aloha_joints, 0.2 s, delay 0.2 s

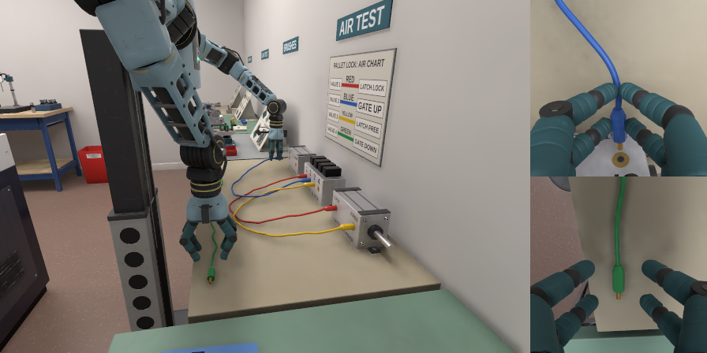R joints 43 101 -117 131 29 -36 65, 133 -377 57, 0 0 -100, 100 -7 0, 41, tips 19 -29 131, 19 28 131, -19 29 131, -19 -28 131. L joints 73 58 -114 91 79 -54 -55, 423 326 58, -3 0 -100, 6 100 0, 0, tips 19 7 132, 19 -8 132, -19 -13 131, -19 13 131. Torso joints 920. Base. Camera 155 -936 418, 16 93 -33, 98 -17 0
[1.274, 1.013, -1.984, 1.591, 1.378, -0.938, -0.963, 0.00, 0.019, 0.007, 0.132, 0.019, -0.008, 0.132, -0.019, -0.013, 0.131, -0.019, 0.013, 0.131, 0.759, 1.755, -2.047, 2.283, 0.504, -0.636, 1.131, 0.36, 0.019, -0.029, 0.131, 0.019, 0.028, 0.131, -0.019, 0.029, 0.131, -0.019, -0.028, 0.131, 0.920, 0.000, 0.000, 0.000]

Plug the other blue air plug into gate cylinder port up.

[1.271, 0.989, -1.973, 1.552, 1.399, -0.944, -0.985, 0.00, 0.019, -0.015, 0.120, 0.019, 0.023, 0.112, -0.019, 0.016, 0.115, -0.019, -0.016, 0.115, 0.759, 1.754, -2.047, 2.283, 0.504, -0.636, 1.131, 0.37, 0.019, -0.029, 0.131, 0.019, 0.028, 0.131, -0.019, 0.028, 0.131, -0.019, -0.029, 0.131, 0.920, 0.000, 0.000, 0.000]
